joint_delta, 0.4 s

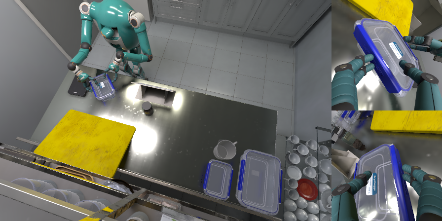R joints 66 4 4 62 45 -80 81, 649 39 973, 31 72 -62, 59 -66 -47, 68, tips 0 -43 145, 12 42 147, -12 43 147. L joints 31 25 -17 125 17 -76 151, 531 121 966, 80 -29 -52, 4 -84 54, 56, tips 0 37 145, 12 -37 147, -12 -36 146. Torso joints 479. Base. Camera 1113 895 2246, -33 -14 -93, -31 95 -4

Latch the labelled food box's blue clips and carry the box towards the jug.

R510504504495504493503497t500500500i500500500m500494500 L507502508510511486499499t500500500i500502500m500500500 B500500500
